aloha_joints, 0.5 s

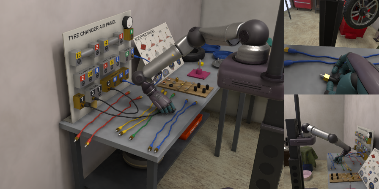R joints 30 106 61 68 107 -97 69, 420 -23 799, -17 -44 -88, -93 36 0, 10, tips 18 29 107, 18 65 108, 6 43 74, -10 40 67, -21 39 59. Torso joints 847. Base. Camera -173 1310 1616, 44 -78 -45, -87 -50 1
[0.516, 1.851, 1.059, 1.185, 1.875, -1.690, 1.212, 0.11, 0.018, 0.029, 0.107, 0.018, 0.065, 0.108, 0.006, 0.043, 0.074, -0.010, 0.040, 0.067, -0.021, 0.039, 0.059, 0.847, 0.000, 0.000, 0.000]

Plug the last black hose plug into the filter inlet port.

[0.513, 1.854, 1.058, 1.179, 1.875, -1.689, 1.209, 0.05, 0.018, 0.030, 0.107, 0.018, 0.059, 0.108, 0.006, 0.043, 0.074, -0.010, 0.040, 0.066, -0.021, 0.039, 0.059, 0.847, 0.000, 0.000, 0.000]
